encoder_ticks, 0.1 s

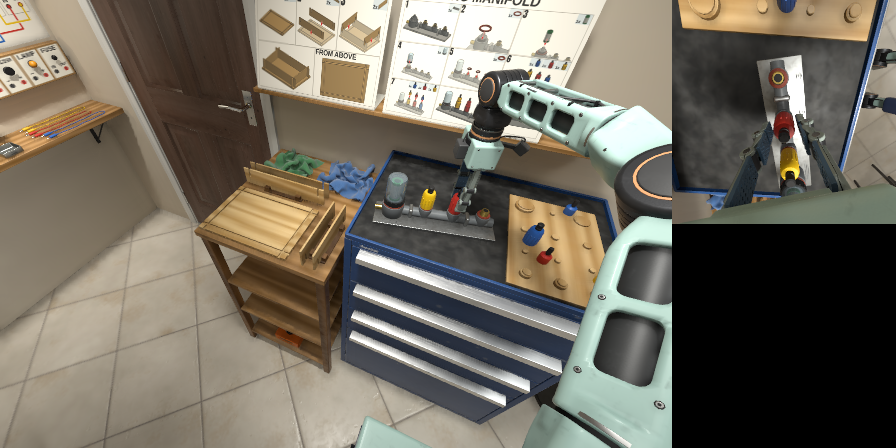R joints 18 62 62 61 -52 83 -75, 655 101 97, 0 -1 -100, -95 -32 0, 41. Torso joints 429. Base. Camera -6 167 606, 63 28 -72, 40 -92 0
2248,2749,2756,2741,1455,2990,1194,41,429,0,0,2048

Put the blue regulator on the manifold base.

2242,2744,2754,2727,1442,3003,1138,49,429,0,0,2048
